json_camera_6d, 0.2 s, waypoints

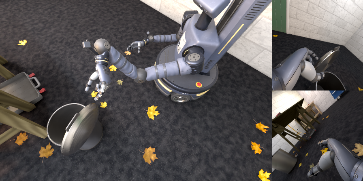R -27 -394 1218, -39 87 -31, -92 -34 20, 96, tips 15 -12 123, 21 106 124, 4 106 125, -13 107 122, -28 104 102. L -200 13 567, -58 80 15, -74 -60 32, 34, tips 15 -13 124, 15 -80 125, 6 -44 74, -10 -41 66, -21 -39 59. Camera 1079, 3 -48 -88
{"right": {"position": [-0.027, -0.394, 1.218], "rotation": [-0.071, -0.364, -0.929, -0.917, -0.343, 0.205], "gripper": 0.096, "thumb": [0.015, -0.012, 0.123], "index": [0.021, 0.106, 0.124], "middle": [0.004, 0.106, 0.125], "ring": [-0.013, 0.107, 0.122], "little": [-0.028, 0.104, 0.102]}, "left": {"position": [-0.200, 0.013, 0.567], "rotation": [-0.341, -0.074, -0.937, -0.738, -0.597, 0.315], "gripper": 0.034, "thumb": [0.015, -0.013, 0.124], "index": [0.015, -0.080, 0.125], "middle": [0.006, -0.044, 0.074], "ring": [-0.010, -0.041, 0.066], "little": [-0.021, -0.039, 0.059]}}

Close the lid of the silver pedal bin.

{"right": {"position": [-0.027, -0.394, 1.218], "rotation": [-0.071, -0.364, -0.929, -0.917, -0.344, 0.205], "gripper": 0.096, "thumb": [0.015, -0.012, 0.123], "index": [0.021, 0.106, 0.124], "middle": [0.004, 0.106, 0.125], "ring": [-0.013, 0.107, 0.122], "little": [-0.028, 0.104, 0.102]}, "left": {"position": [-0.184, 0.035, 0.555], "rotation": [-0.401, -0.111, -0.909, -0.764, -0.508, 0.399], "gripper": 0.034, "thumb": [0.016, -0.013, 0.124], "index": [0.015, -0.080, 0.125], "middle": [0.006, -0.044, 0.073], "ring": [-0.010, -0.041, 0.066], "little": [-0.021, -0.039, 0.059]}}
